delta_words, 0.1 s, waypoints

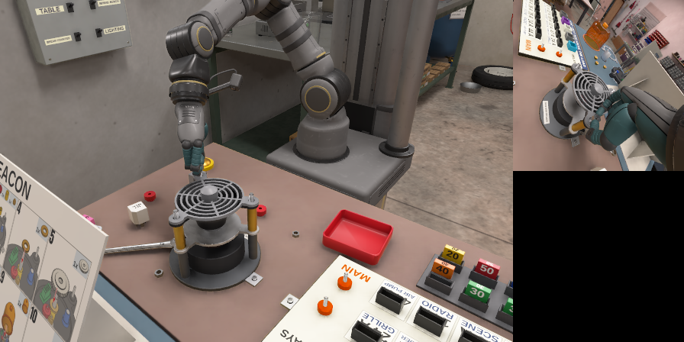R -105 334 549, 0 100 0, -2 0 -100, 3, tips 15 27 90, 16 48 91, 5 38 54. Base. Camera 470, -1 52 85, 100 2 0

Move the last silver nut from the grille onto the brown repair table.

R up 13 ccw 1 close 3t500503499i501497499m500500500 B500500500
